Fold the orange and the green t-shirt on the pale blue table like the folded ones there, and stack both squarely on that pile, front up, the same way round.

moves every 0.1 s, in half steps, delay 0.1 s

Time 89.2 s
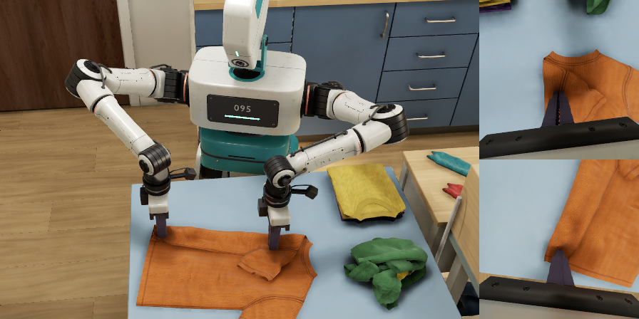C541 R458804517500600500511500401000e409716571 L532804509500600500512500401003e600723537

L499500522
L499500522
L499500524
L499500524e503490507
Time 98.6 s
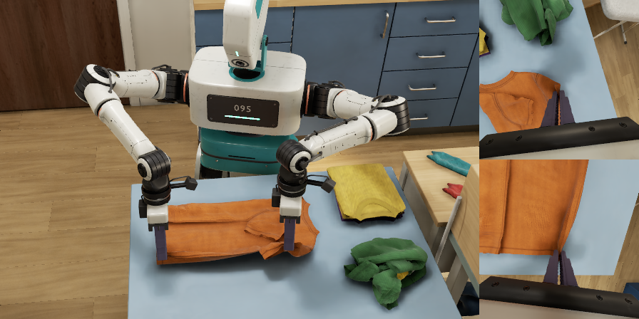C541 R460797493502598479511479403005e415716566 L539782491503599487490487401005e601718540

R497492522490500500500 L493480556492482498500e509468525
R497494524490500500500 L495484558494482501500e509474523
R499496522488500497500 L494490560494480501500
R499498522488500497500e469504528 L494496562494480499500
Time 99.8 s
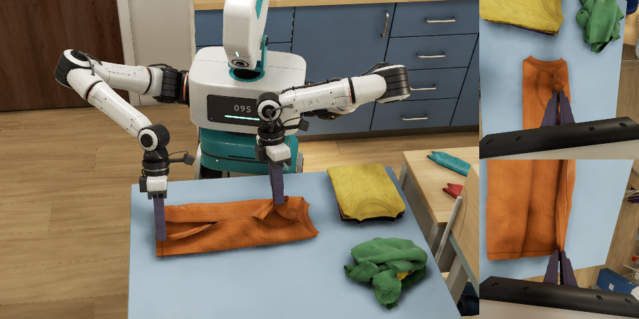C541 R458796506505588454510453412005e398716583 L535783528514595472531469410005e599702551

R499516512488500499500e479526510 L497542532494482501500
R498518510488500499500e479528510 L496544528494482501500
R498516508488500499500e482526508 L497548522492480498500
R501516504488500499500 L499550514492480498500
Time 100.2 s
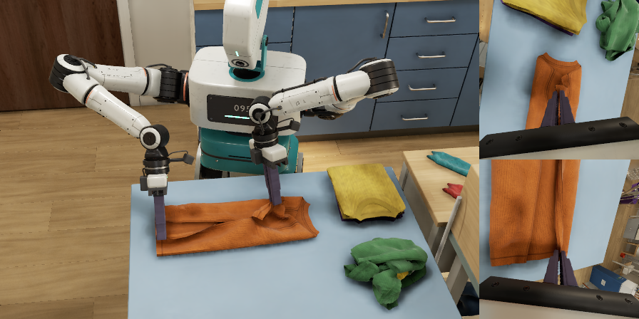C541 R458799509506583445509445417005e393722586 L534792536518593469543464417005e591699551

R502516502488500497500 L498548510494484501500
R500512502 L499528504496490501500
R500504502 L500508502
hold
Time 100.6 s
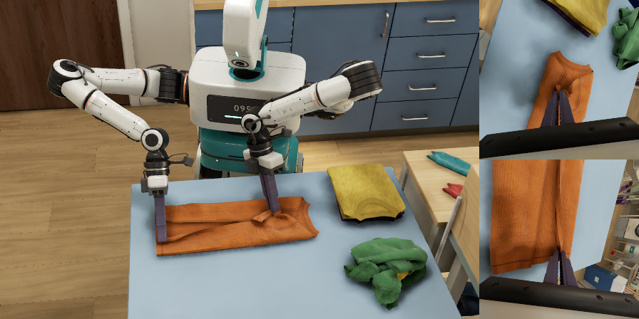C541 R458802510507579439509438422005e391726586 L534801538523591466552459425005e581699548

hold
hold
hold
L504480482508508502500
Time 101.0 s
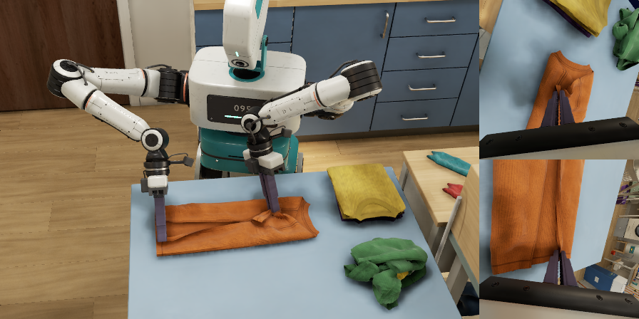C541 R458802510507579439509439421005e391726586 L534801538523591466552460425005e581699549

L506458464514516503500
L508452457518518504500
L506456456516518504500
L506462454516518504500
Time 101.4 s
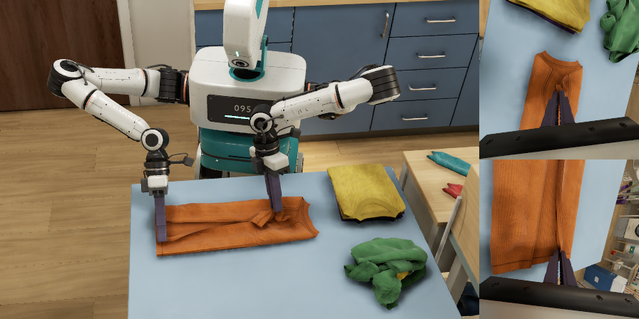C541 R458802510507579439509439421005e391726586 L535793531517595474544469416005e593702549

L509468453516520504500
L510474449515522506500e532522495
L509476443513524505500
L510478441513526507500
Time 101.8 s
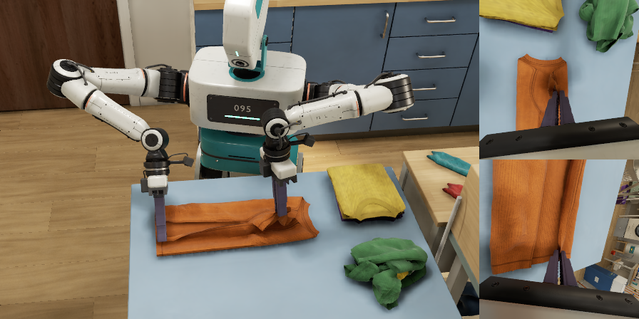C541 R458802510507579439509439421005e391726586 L537786520510598484531482407005e602708548

L510480439513526507500
L510486439513526507500
L508492440511526507500
L507498444507524504500e489516485
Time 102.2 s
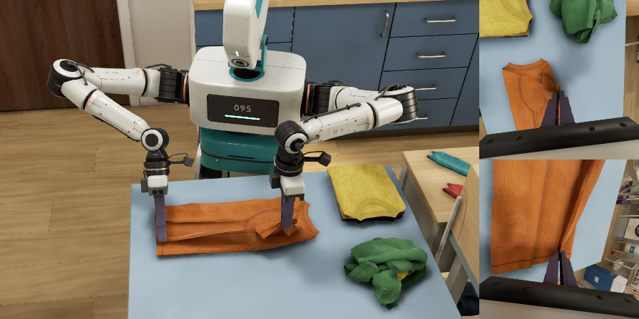C541 R458803510507579439509439421005e391726586 L539782507502600493513493401005e606714545

L506506448504522501500e483512486
L505514450502520498500e482516481
L505520450504520499500e480520479
L505526452504520501500
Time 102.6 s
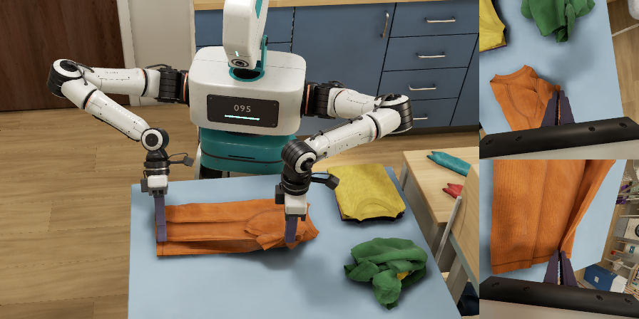C541 R458802510507579439509439422005e391726586 L541784495500600498496498400005e602718541

L506530456502518500500
L504520474500510500500
hold
L500498498498500500500
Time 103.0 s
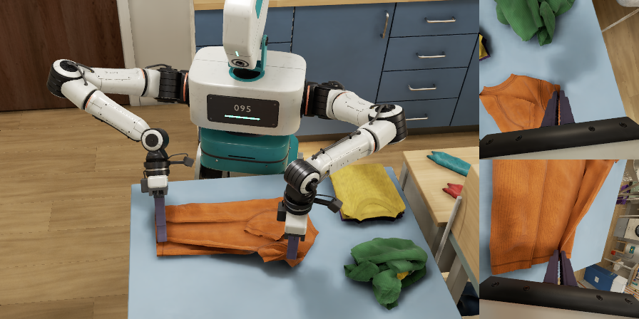C541 R458803510507579439509439421005e391726586 L542789488499600500486500401005e599723537

hold
L500500500
hold
L501498506498498500500
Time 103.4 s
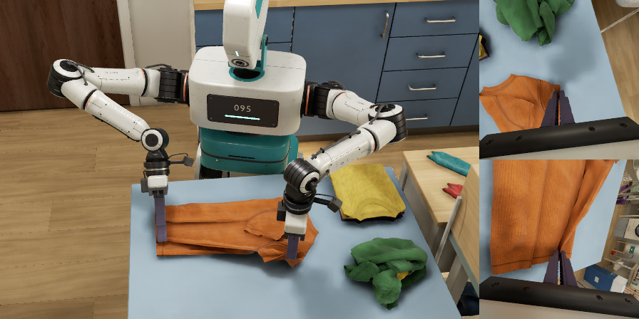C541 R458802510507579439509439421005e391726586 L541789488500600500486500401005e599723537

L499496522496492499500
L495494538494488499500
L495494542494486501500
L495496542494484501500e520482519
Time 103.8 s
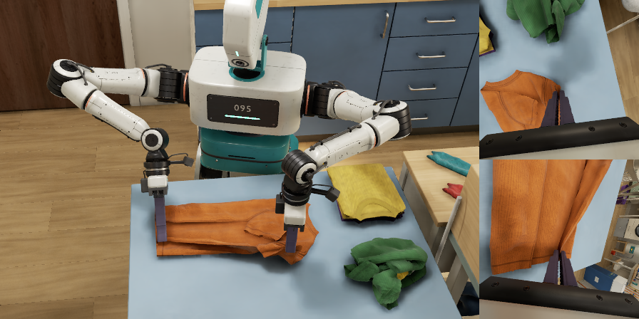C541 R458802510507579439509439421005e391726586 L541788493500600496492496400005e602721539

L496498542494484501500e516480518
L494500544494486501500e515484516
L496500542494486501500e513486515
L496500542494486499500
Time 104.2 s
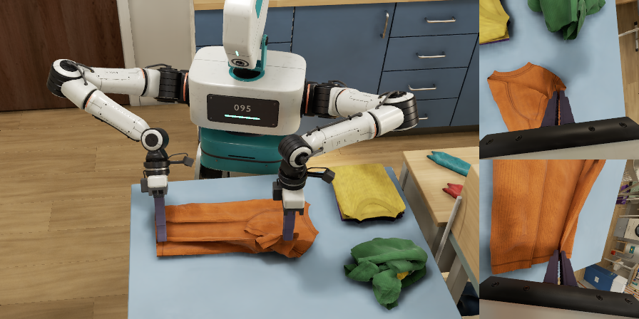C541 R458802510507579439509439421005e391726586 L540788503500600490504490401005e606717543

L495502542492484498500
L494504544493484496500
L494506544491484496500
L494510544491484496500
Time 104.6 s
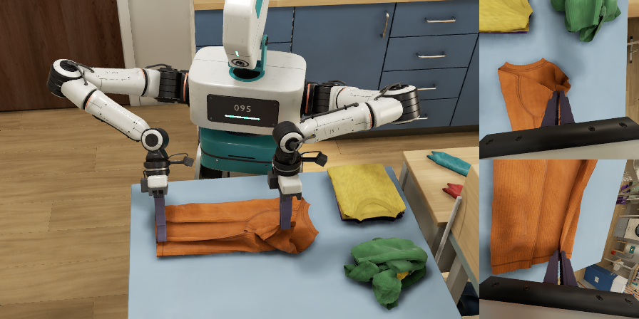C541 R458802510507579439509439421005e391726586 L539788512504599484516484403005e607714545

L494512544491484496500
L495512542491484496500e482476508
L493512539490484498500e477474509
L493514537490486498500
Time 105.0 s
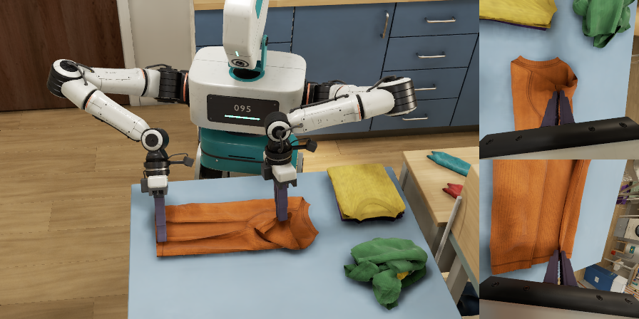C541 R458803510507579439509439421005e391726586 L537791522509597477527475407005e604709547

L494514536493488496500
L494514534492488498500
L495516532492490498495
L495518530492490498500
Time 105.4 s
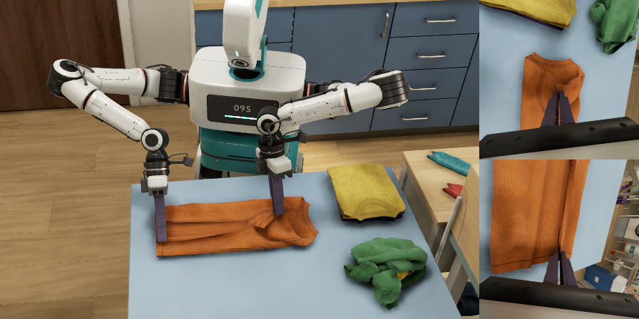C541 R458803510507579439509439421005e391726586 L536794529514595471535468412005e598705548

L493520529492488498500
L493520529492488498500
L494522527492490498500
L495520521494492499500e460488503
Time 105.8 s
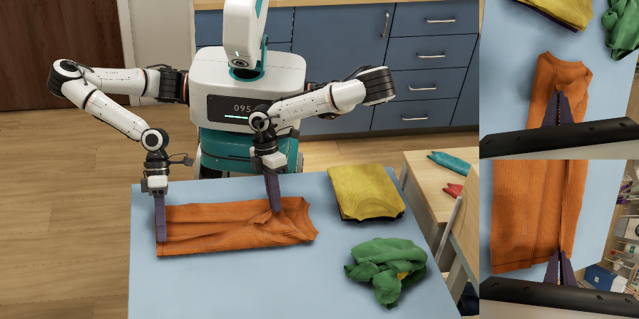C541 R458802510507579439509439421005e391726586 L535798536518592466542462418003e590702547

hold
L500502502500498500500
hold
hold
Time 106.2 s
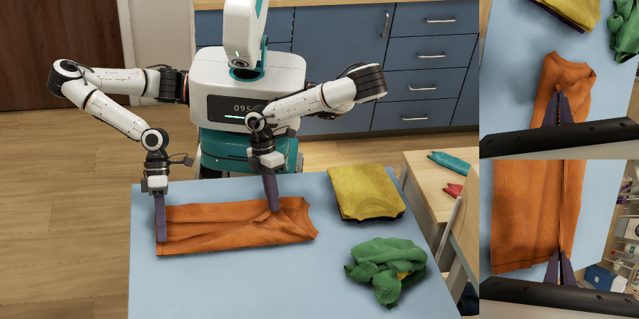C541 R458802510507579439509439421005e391726586 L534800538520592465544460420003e584701548

L500500500498500500500
L497500505500498500500
R500500502 L492502519502496500500
L489504522502496500500
R500500502 L490502518504496501500
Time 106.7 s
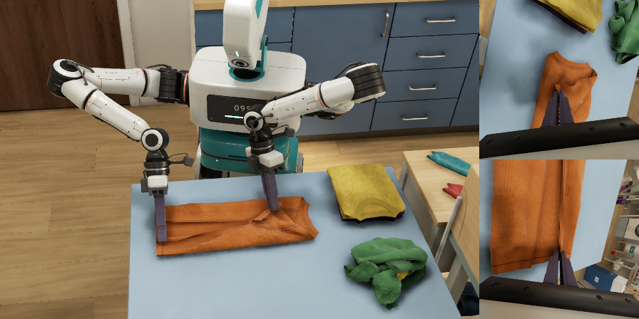C541 R458802510507579439509439421005e391726586 L533801540520592466545460420003e583700548

R500498500502500500510 L494500509506496501514
R500496498506500501500 L500498502506498501500
R501494496510500502525 L502494498506500501531
R499492496512500503500 L502494498507500504500
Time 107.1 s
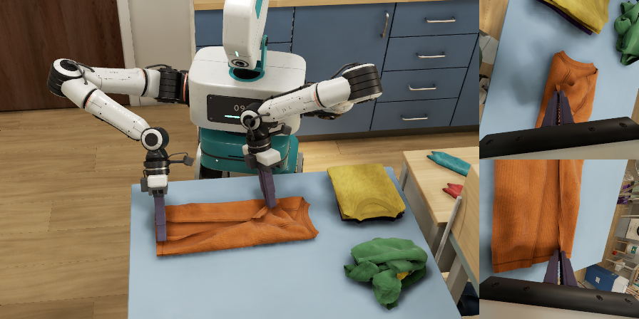C541 R458802510507580441509440420005e391725586 L532801542520593469547463420003e582701547

R500492498512500501500 L500496498
R500498500510500500500
R500500500510500500500 L498500502
R500502502512500501500 L497500503
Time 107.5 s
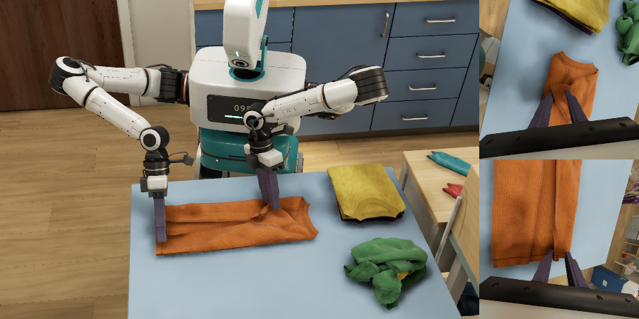C541 R458801510506585448510448415030e394722585 L532800542519594472548467419034e585702547

R501502506514500501500 L496500507504498501500
R499502512516500502500 L493500513512498503500
R498500518518498502500 L490500518518500502500
R497500524520500503500e512486494 L486498524518500502500
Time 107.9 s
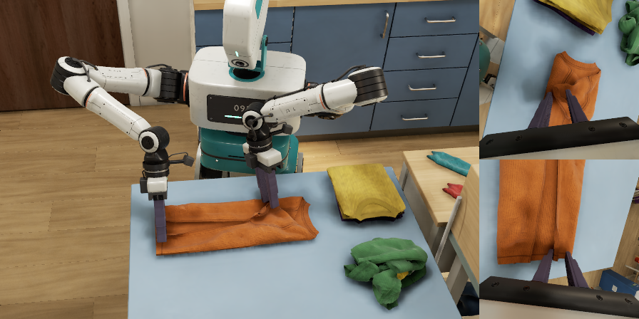C541 R458801511505590457510457410030e396721583 L531800543518595476549470418034e585702546

R498500528520500503500 L486498526518498502500
R497502530520500503500 L489498520518498502500
R498496528518504502500 L493496511516504504500
R502488527516510500500 L499490504513512507500
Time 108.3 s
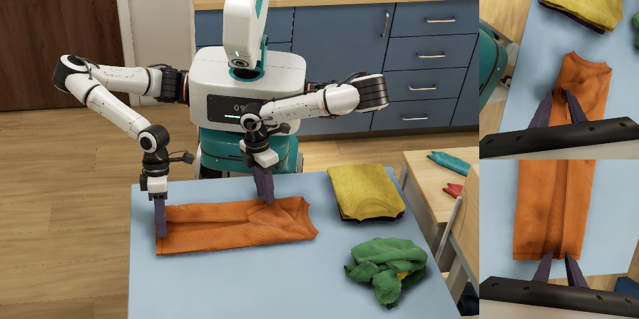C541 R457801517504596472511471405030e397719582 L528799548517598490550483415034e586706544

R506474526515514499500 L502478498510518509500
R511460525516514500500 L504466493508522508500
R515448526516514500500 L505456487508522508500e543506510
R518440529515516499500 L508448483508520510500e546504515
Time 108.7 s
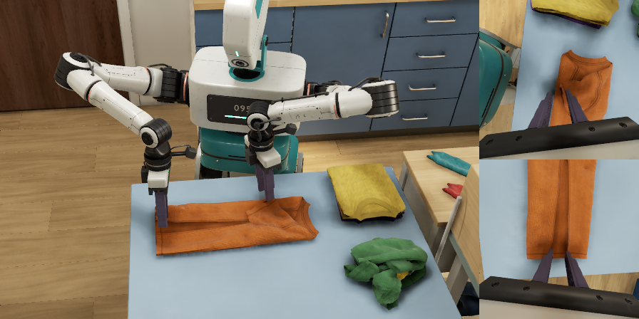C541 R459796523502599483502483401030e400716581 L528794548510599497539493408034e594709543

R515452522513512499500 L507458487506516508500
R508478510 L504480493
hold
hold
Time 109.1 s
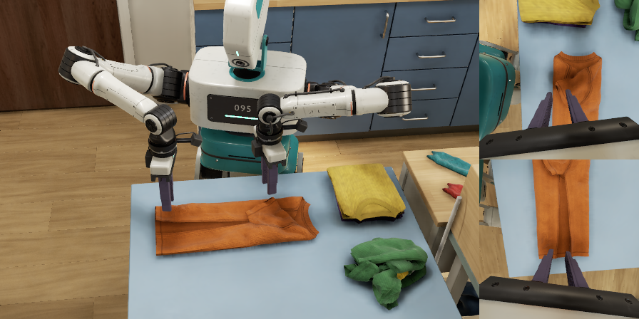C541 R462786528501600492494492401030e403712581 L530786545505600501529499404034e601710545

R500500500
R500504498500506500494 L501502496500508500493
R504508493502514500500 L501506486500522502500
R508512492504520501488 L503508480502532502486
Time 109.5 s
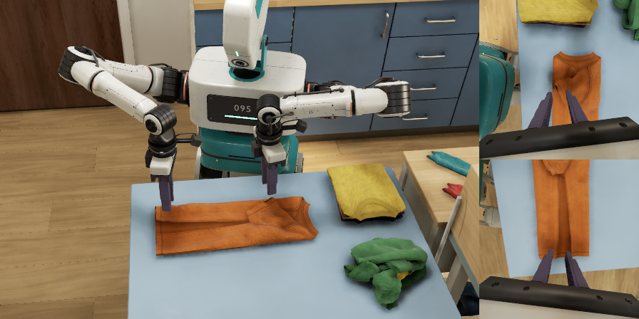C541 R461787528501600492492492401030e403712581 L530786545505600500526499404034e601710545

R508516492504524499500 L503510478502536502500
R508518494504524499482e518494486 L501512480500538502491
R508518492504522499500 L501512478500536502500
R508518492504522499496 L503514478499536504495
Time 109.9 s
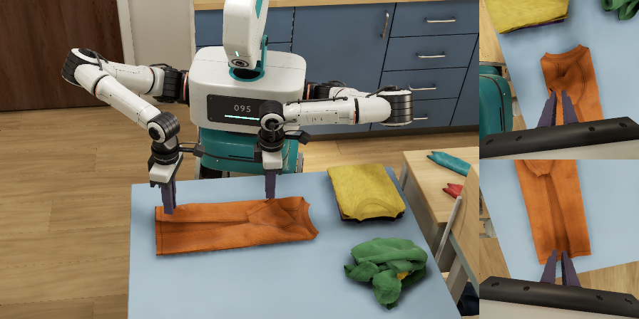C541 R463790526500600495476495403012e406711577 L530789541503600500500500400013e603715543

R506520493504522499500 L503516480499536504500e512518494
R508520494504522499493 L502518482500536502493e507516495
R508520494504522499500 L502518482502536502500e508520494
R508524494504522501500 L503520480502536502500
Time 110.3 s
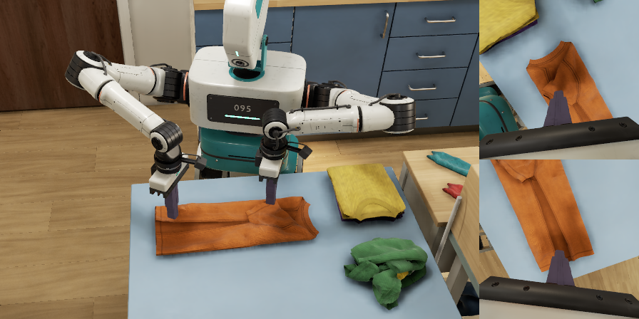C541 R465794524500600499460499408000e409712574 L531792536501600499473500404000e605719541

R508526494502522500500 L503524480500534502500
R508528494500522500500 L502526482498534500500
R505526495498524500500 L502526484500534500500
R503522497500518500500 L500524490500526500500
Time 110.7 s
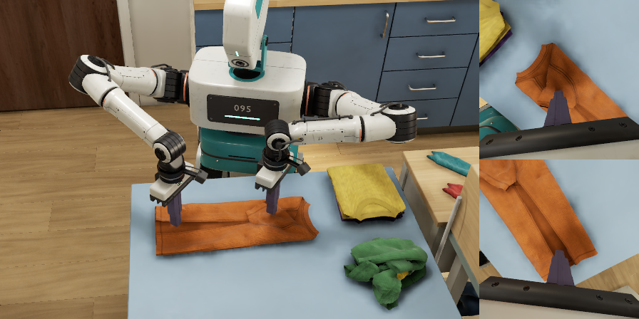C541 R467800523500600500445500417000e412713571 L531797532500600500448500415000e606725539

R502518498 L501520496
R500514500 L500516500
R500512500498500500500 L500514500
R500510500 L500512500500500500500
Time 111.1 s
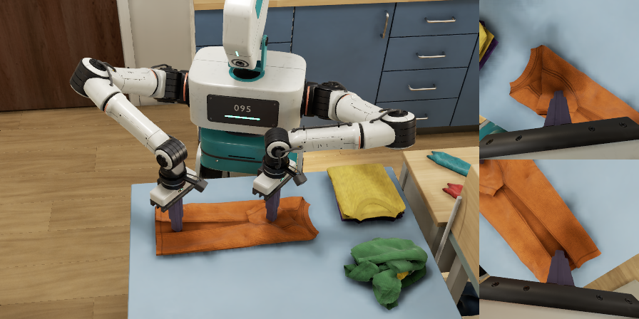C541 R467804522500600501438500422000e413714569 L531802531500600500438500421000e606728538

R500506500 L500508500
R500504500 L500504500
L500502500
hold
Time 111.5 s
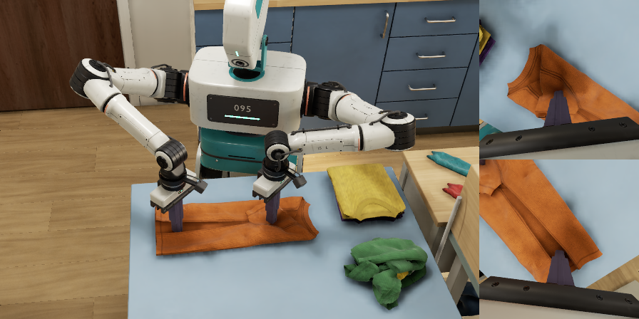C541 R467805522500600500438500422000e413714569 L531804531500600500438500421000e606729537

hold
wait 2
R500502492500494500500 L500502502500496500500
R500502482500490500500 L497502503500490500500
R501502476500488500500 L497502505500486500500e496492501
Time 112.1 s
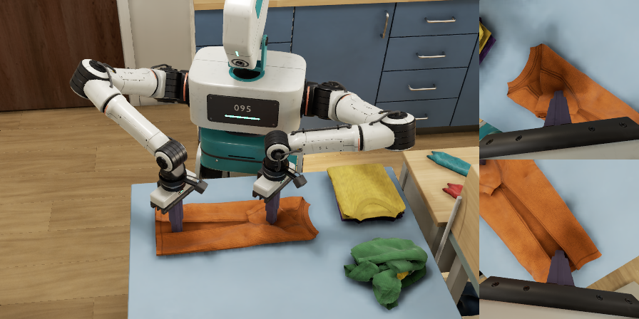C541 R467805521500600500440500420000e413714569 L531804531500600500440500420000e606729537

R502502472500484500500 L497500505500486500500
R505502468500482500500 L497500505500484500500
R508502467500482500500 L496502507500482500500
R508502465500482500500e523508481 L494502507500482500500
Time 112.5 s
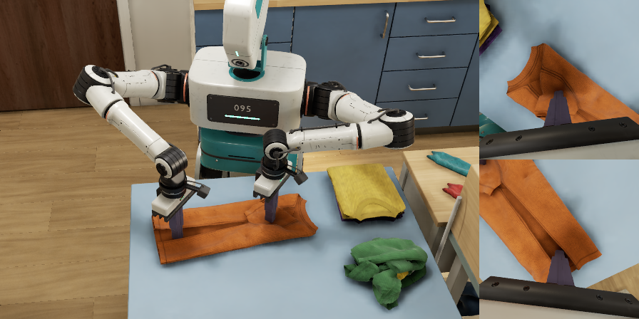C541 R468805515500600500450500414000e415717565 L531804532500600499450499413000e605727537

R510502463500480500500 L494500507502480500500
R513502462500478500500 L494500507502478500500
R515502460498478500500 L494500509500478500500
R517502461498476500500 L494502509500478500500e494488501
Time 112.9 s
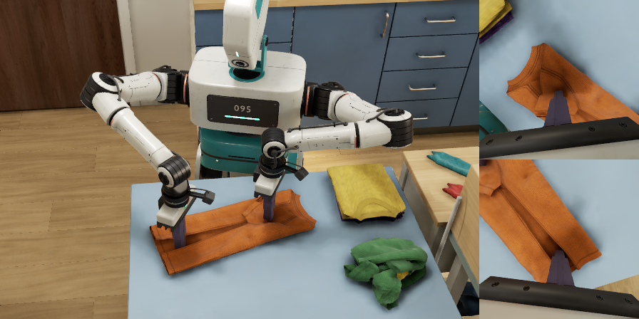C541 R470805507500600501463501407000e420719561 L529804534500600500464500407000e604727537

R520502459498476500500 L494502509500478500500
R522502460500476500500 L496500509500476500500
R525502463500476500500 L496500509500476500500
R528502465498476500500 L494502509500478500500
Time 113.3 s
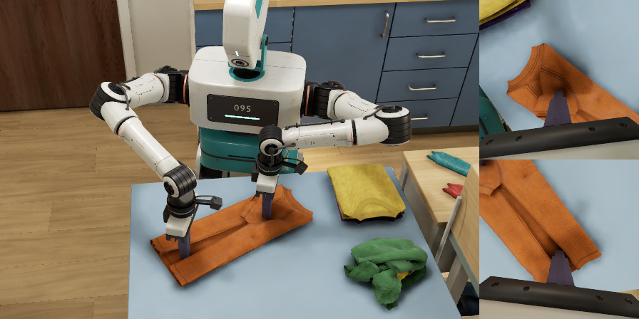C541 R475805499500600501481501402000e426723556 L528804536500600499482499402000e602725537

R528502465498476500500 L494502509502478500500
R530502466500474500500 L494500509502476500500
R534502469500476500500 L494500507500476500500
R535502473498476500500 L494500507500478500500
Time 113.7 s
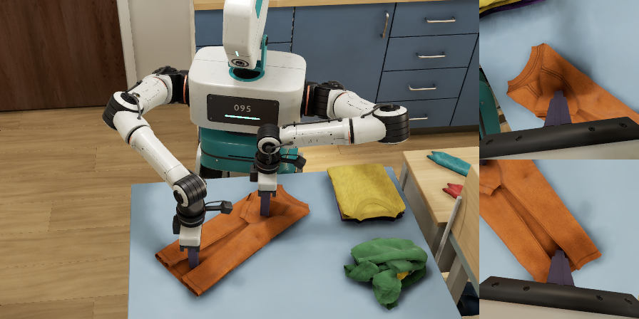C541 R481805492500600501499501400000e435727551 L527804538500600500499500400000e601724537

R532502475498476500500 L494502509500478500500e495488503
R534502477498478500500 L496502509500478500500
R534502479500480500500 L496500507500480500500
R533502481500480500500 L494500507500482500500
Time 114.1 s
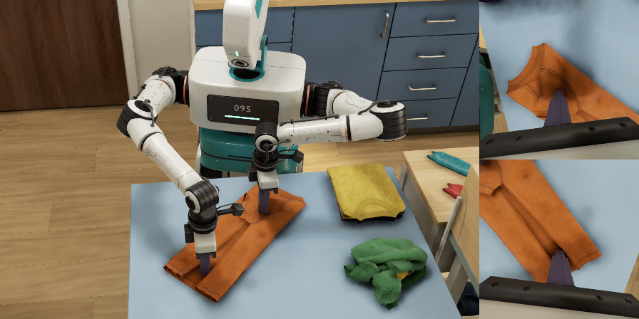C541 R488805487500600500516500401000e444730548 L526804539500600499516499401000e599721538

R533502483498482500500 L494502507500482500500
R530502486498484500500 L496502507502484500500
R529502488500484500500 L497500505502486500500
R527502492500486500500 L497500503500486500500
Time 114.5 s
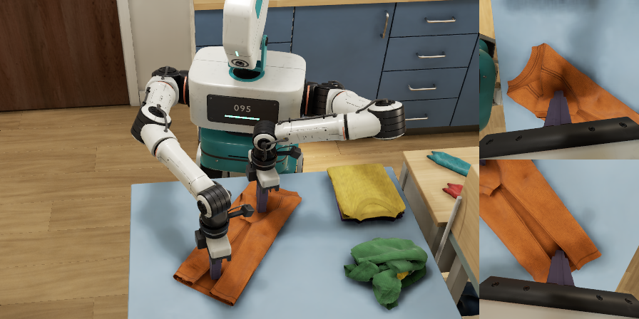C541 R495805483500600500529500404000e452734546 L525804541500600500529500404000e598720538

R522500493500488500500 L497498503500488502500
R511486496 L500484502
R502470498 L500470500500498500500
R498462502 L498466498
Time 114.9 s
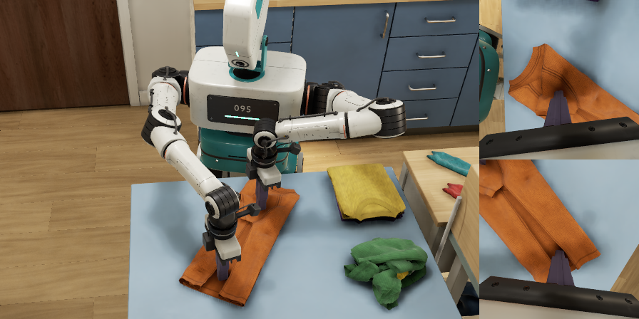C541 R499803482500600501535501406000e459735546 L524801541499600500536500407000e598719538

R497464503498500500510 L499470496500502500510e502484509
R495470503500508498507 L500472490500508502507
R493474503501516496509 L501474488500514502509
R491476504501518496500 L500478482500518502500
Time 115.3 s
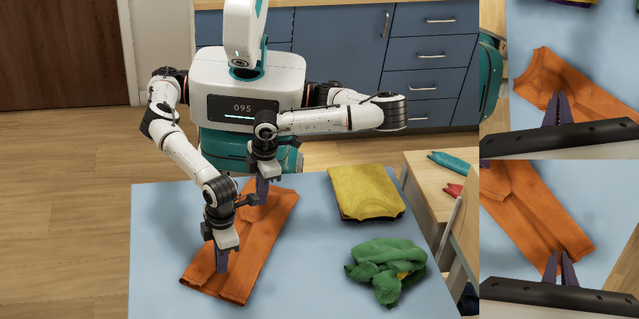C541 R498796483501600500531500405009e458732547 L524795540499600499532500405010e599716540

R489476504501518496509 L500480473500520502509
R488476506501520496500 L497480467502520502500
R487478505501520496513 L497480460500518502512
R482480506501518496500 L498480456500518502500
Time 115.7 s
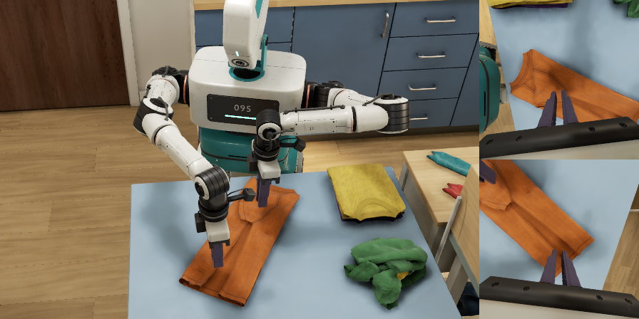C541 R495791484504600500517500402017e454728548 L524790534497600500518501402017e601718540

R482480506501518496504 L497482450500520502504
R480482506501520496500 L496484444499520504500e495508495
R478486507501520496505 L496486437499518504505e491506494
R475486509501518496500 L495488431498518502500e486508491
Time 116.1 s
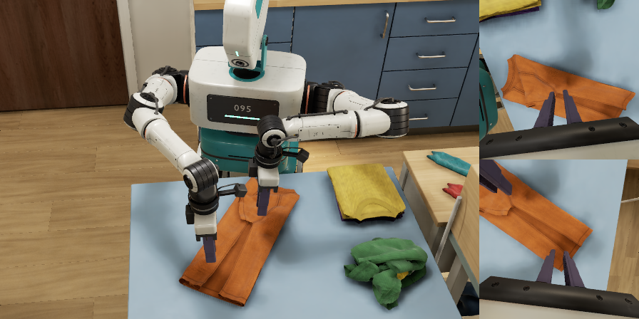C541 R491786485507600500502500400026e448725549 L524786522495600501503501400026e600720539

R473488508501518496504e466480513 L494492427498518502504e480514489
R471492510501518496500 L495494423500518502500e476514486
R473494508501518496500 L495494425500518502500e474514486
R483496504 L497496452498512502500e485506493
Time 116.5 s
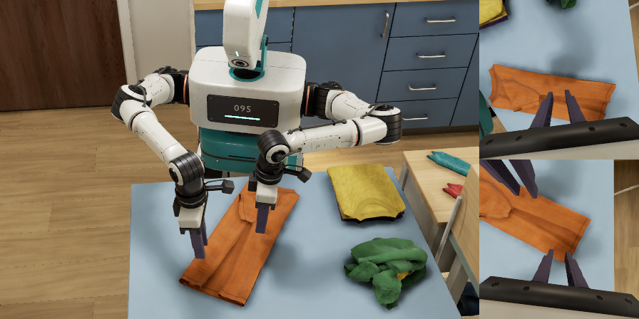C541 R485784487510599499489500401030e440722552 L523784506494600502489501401030e596723536

hold
hold
hold
R496508501500508500503 L490508465500506500503
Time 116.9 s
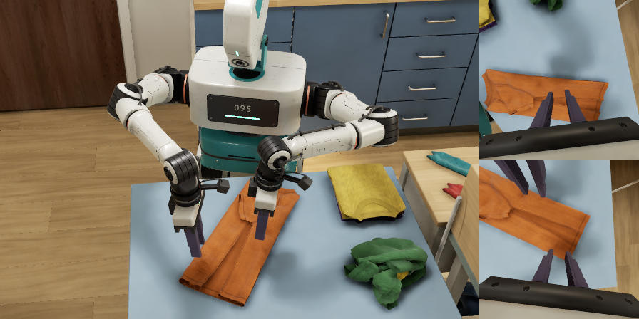C541 R484784487511599499486500401030e438721552 L522784502493600501485500401030e594724535

R492516500498514500505 L479514430500512502505
R488520497498514498500 L475520420500514502500
R488518497500514498500 L478518427500514502507
R490518498500514498500 L480518434500514502500
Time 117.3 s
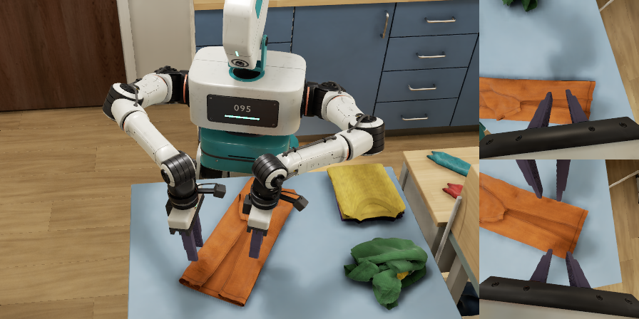C541 R482787487511599497477500403035e435721553 L519787488492600502477500403037e586727531

R494520499500514498505 L481520440500514502503e442518493
R495522497498514498500 L481522447500516502500
R493522496498516498500 L482522455498516502500
R495524497500516498500 L483524465498514502500
